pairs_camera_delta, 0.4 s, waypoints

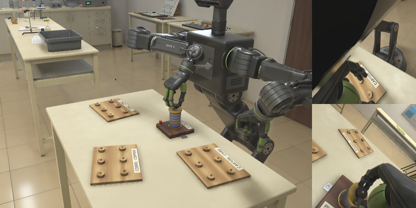R 81 2 1242, -1 92 38, -84 20 -51, 22, tips 16 27 124, 24 64 125, 6 64 125, -10 43 56, -22 42 51. L 300 119 925, -1 92 39, 13 39 -91, 55, tips 15 -12 124, 24 -81 125, 7 -82 126, -9 -40 66, -21 -39 59. Base. Camera 605, 0 -92 -39

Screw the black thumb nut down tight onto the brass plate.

R: position x=+0 y=-1 z=-1 rotation rx=+0.5 ry=-19.3 rz=-8.6 grip=+9 thumb thumb_x=-1 thumb_y=-5 thumb_z=+0 index index_x=+0 index_y=+7 index_z=+0 middle middle_x=+0 middle_y=+6 middle_z=+0 ring ring_x=-1 ring_y=+0 ring_z=+0 little little_x=+1 little_y=-1 little_z=+0 | L: position x=+0 y=+1 z=+0 grip=+1 thumb thumb_x=+0 thumb_y=+1 thumb_z=+0 middle middle_x=+0 middle_y=+0 middle_z=+0 ring ring_x=+0 ring_y=+0 ring_z=-1 little little_x=-1 little_y=+0 little_z=+0 | base forward=+0 left=+0 turn_left=+0.0
